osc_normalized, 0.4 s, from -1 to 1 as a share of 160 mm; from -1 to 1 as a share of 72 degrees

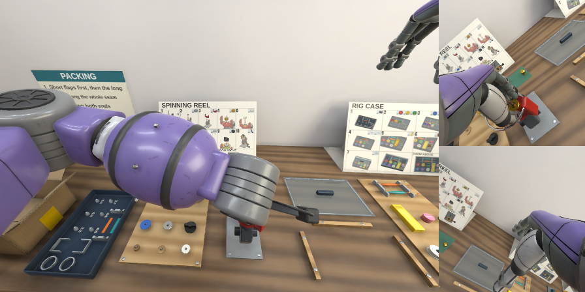R 530 -325 459, 0 0 -100, 100 0 0, 96, tips 15 -12 123, 21 106 124, 4 106 125, -13 107 122. L 423 -52 162, 0 -1 -100, -99 13 0, 23, tips 15 -28 124, 23 -66 125, 6 -66 125, -10 -43 56. Base. Head 3 34. Camera 180 4 516, 82 4 -56, 5 -100 0

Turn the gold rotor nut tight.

[0.000, 0.000, 0.000, 0.000, 0.000, 0.000, -1.00, 0.000, 0.000, 0.000, 0.000, 0.000, 0.000, 0.000, 0.000, 0.000, 0.000, 0.000, 0.000, 0.000, -0.002, 0.000, 0.003, -0.001, 0.608, 0.53, -0.001, 0.006, 0.000, 0.000, 0.000, 0.000, 0.000, 0.000, 0.000, 0.000, 0.003, 0.006, 0.000, 0.000, 0.000, 0.000, 0.000]
